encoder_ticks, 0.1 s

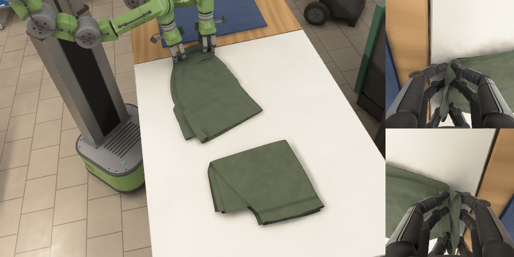R joints -53 11 33 59 135 118 48, 402 195 28, 13 3 -99, -80 59 -9, 5, tips 18 -9 147, 18 12 147, -18 11 147, -18 -9 147. L joints 18 -12 54 60 140 131 -101, 478 296 29, 2 -12 -99, 80 -59 9, 2, tips 18 8 144, 18 -10 145, -18 -10 145, -18 7 144. Torso joints 745. Base. Camera 1362 -728 1064, -48 46 -75, 78 61 -13
1442,2168,2421,2718,3582,3395,2598,5,18,-9,147,18,12,147,-18,11,147,-18,-9,147,2255,1917,2663,2735,3638,3536,902,2,18,8,144,18,-10,145,-18,-10,145,-18,7,144,745,0,0,2048

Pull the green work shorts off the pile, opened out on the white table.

1443,2169,2421,2718,3589,3398,2598,13,18,-18,146,18,14,146,-18,15,146,-18,-17,146,2255,1919,2664,2729,3629,3540,901,19,18,19,147,18,-18,146,-18,-19,147,-18,19,147,745,0,0,2048
